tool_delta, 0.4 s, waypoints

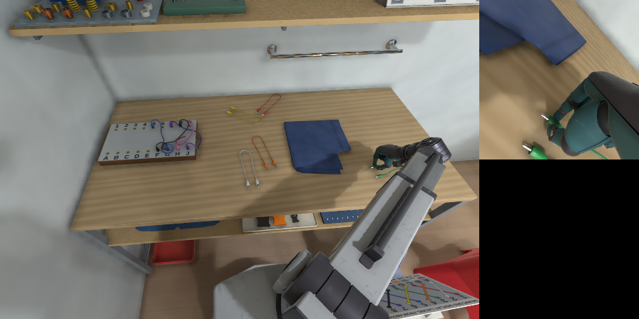R 561 751 530, 3 100 -6, -25 7 97, 0, tips 15 40 122, 16 63 122, 7 33 73, -8 29 66, -17 31 58. Base. Head -5 53. Camera 1606, 0 80 60, 100 0 0

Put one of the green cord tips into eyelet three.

R504472350485534520500t500505498i500496499m500500500r500500499l501500501 B500500500
